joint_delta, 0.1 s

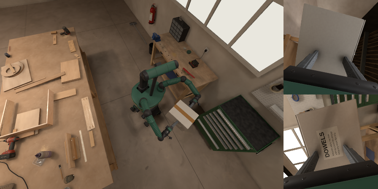R joints 39 44 27 78 66 95 -27, 557 -133 220, 5 100 -1, 0 -1 -100, 80. L joints 55 54 57 80 48 81 -19, 555 126 221, 5 -100 1, 0 1 100, 80. Torso joints 533. Base. Camera 438 -652 1493, -31 33 -89, 68 73 4

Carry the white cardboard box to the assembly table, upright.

R492490509519513487495501 L494488507518506481497501 B462500500
